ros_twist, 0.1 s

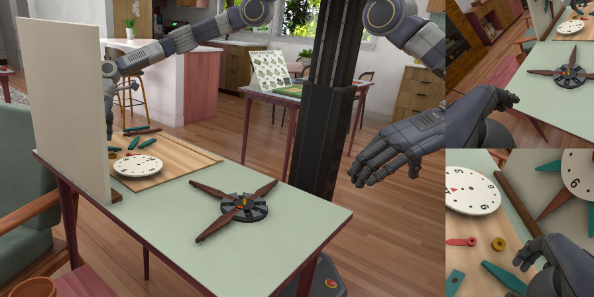R 523 -462 825, -3 5 -100, 82 58 0, 37, tips 15 21 124, 24 73 125, 6 73 126, -10 41 66, -22 39 60. L 419 369 985, -16 -20 -97, -77 64 0, 96, tips 15 12 123, 21 -106 124, 4 -106 125, -13 -107 122, -28 -104 102. Base. Camera 1006 496 1217, -70 -62 -37, -68 73 6

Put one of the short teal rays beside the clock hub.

right_twist: {linear: {x: 0.000, y: 0.002, z: -0.064}, angular: {x: 0.00, y: 0.00, z: 0.00}}
right_gripper: {position: 0.029}
right_thumb: {thumb_x: -0.001, thumb_y: 0.025, thumb_z: 0.000}
right_index: {index_x: 0.000, index_y: -0.025, index_z: 0.000}
right_middle: {middle_x: 0.000, middle_y: -0.030, middle_z: 0.000}
right_ring: {ring_x: 0.000, ring_y: 0.000, ring_z: 0.000}
right_little: {little_x: 0.000, little_y: 0.000, little_z: 0.000}
left_twist: {linear: {x: 0.000, y: 0.000, z: 0.000}, angular: {x: 0.00, y: 0.00, z: 0.00}}
left_gripper: {position: 0.096}
left_thumb: {thumb_x: 0.000, thumb_y: 0.000, thumb_z: 0.000}
left_index: {index_x: 0.000, index_y: 0.000, index_z: 0.000}
left_middle: {middle_x: 0.000, middle_y: 0.000, middle_z: 0.000}
left_ring: {ring_x: 0.000, ring_y: 0.000, ring_z: 0.000}
left_little: {little_x: 0.000, little_y: 0.000, little_z: 0.000}
cmd_vel: {linear: {x: 0.000, y: 0.000}, angular: {z: 0.00}}
